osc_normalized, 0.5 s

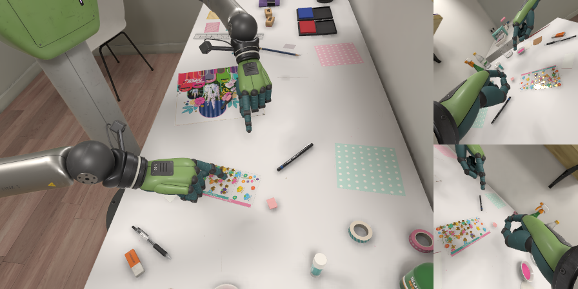R 591 -126 126, 20 18 -96, 72 64 27, 0, tips 33 78 94, 29 110 122, 5 40 64, -10 38 59, -22 37 55. L 573 124 128, 17 -20 -97, -64 72 -26, 0, tips 33 -78 94, 29 -110 122, 6 -40 64, -10 -38 59, -22 -38 55. Camera 858 -326 621, -46 49 -74, 81 57 -12

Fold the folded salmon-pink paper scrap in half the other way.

done
